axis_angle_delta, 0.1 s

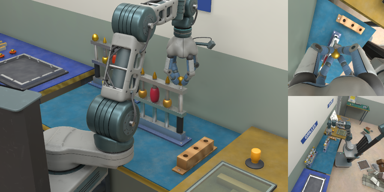R 494 -201 1052, 0 0 -100, -83 56 0, 21, tips 0 -21 156, 20 0 156, 0 20 157, -21 0 156. Base. Camera -829 -721 1709, 80 40 -45, 45 -90 -1

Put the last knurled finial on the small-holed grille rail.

position: 0.0 0.0 -0.7; gripper: 0.7; thumb: 0.0 1.6 -0.8; index: -2.6 0.0 -1.6; middle: 0.0 -2.7 -1.7; ring: 2.6 0.0 -1.5
base: 0.0 0.0 0.0
